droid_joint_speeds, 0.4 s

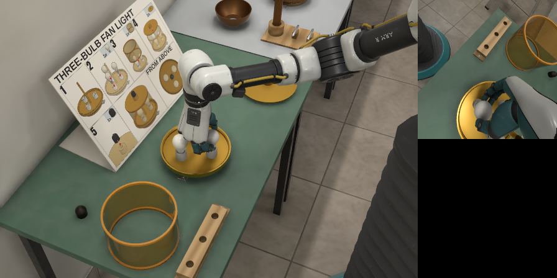R joints 11 40 84 47 -93 -46, 362 -479 104, -40 -29 -87, 62 61 -49, 34, tips 17 20 125, 24 69 125, 6 69 125, -10 43 56, -22 42 51. Torso joints 439. Base. Camera 731 347 1115, -27 -61 -75, -91 41 -1

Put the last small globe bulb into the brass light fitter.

[0.00, -0.02, 0.03, 0.00, -0.08, -0.43, 0.54, 0.000, -0.029, 0.003, 0.002, 0.020, 0.002, 0.000, 0.022, 0.002, 0.000, 0.000, 0.000, 0.000, 0.000, 0.000, 0.000, 0.000, 0.000, 0.000]
